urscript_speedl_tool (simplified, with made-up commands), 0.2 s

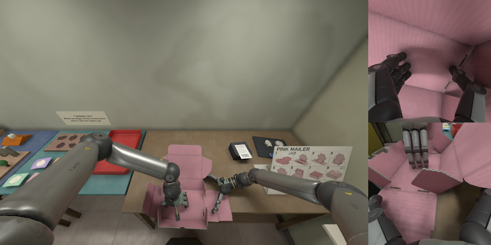R 123 773 270, -92 37 -13, -16 -4 99, 126, tips 0 -102 125, 23 103 128, 0 102 129, -23 102 129. L -49 782 210, 1 100 2, -98 1 -18, 82, tips 0 51 144, 23 -54 146, 0 -48 146, -23 -48 147. Base. Head 0 41. Camera 802, 0 66 75, 100 0 0

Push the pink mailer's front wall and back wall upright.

right: speedl(in_tool([0.015, -0.093, 0.056, 0.00, 0.00, -0.07]), a=5)
right: rq_move(0)
right: set_thumb([0.000, 0.000, 0.000])
right: set_index([0.000, 0.000, 0.000])
right: set_middle([0.000, 0.000, 0.000])
right: set_ring([0.000, 0.000, 0.000])
left: speedl(in_tool([0.000, 0.000, 0.000, 0.00, 0.00, 0.00]), a=5)
left: rq_move(120)
left: set_thumb([0.000, -0.005, 0.000])
left: set_index([0.000, 0.000, 0.000])
left: set_middle([0.000, 0.000, 0.000])
left: set_ring([0.000, 0.000, 0.000])
set_base([0.000, 0.000, 0.00])
set_head([0.00, 0.00])
